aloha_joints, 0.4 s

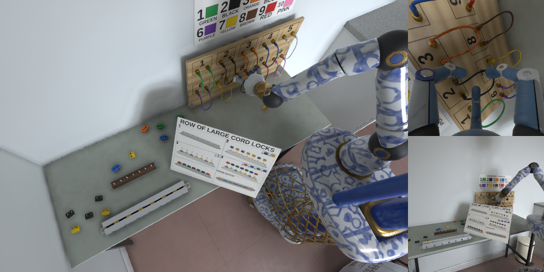R joints -25 35 32 115 -105 57 -1, 533 316 252, 83 -3 -56, -36 73 -58, 37, tips 0 -27 132, 23 13 132, -23 14 133. Torso joints 587. Base. Camera -8 707 1016, 38 -16 -91, -29 -95 4
[-0.430, 0.606, 0.557, 1.998, -1.826, 0.986, -0.018, 0.26, 0.000, -0.027, 0.132, 0.023, 0.013, 0.132, -0.023, 0.014, 0.133, 0.587, 0.000, 0.000, 0.000]

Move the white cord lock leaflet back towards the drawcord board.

[-0.389, 0.581, 0.693, 1.768, -1.408, 0.948, 0.302, 0.26, 0.000, -0.026, 0.133, 0.022, 0.013, 0.132, -0.022, 0.013, 0.133, 0.586, 0.000, 0.000, 0.000]
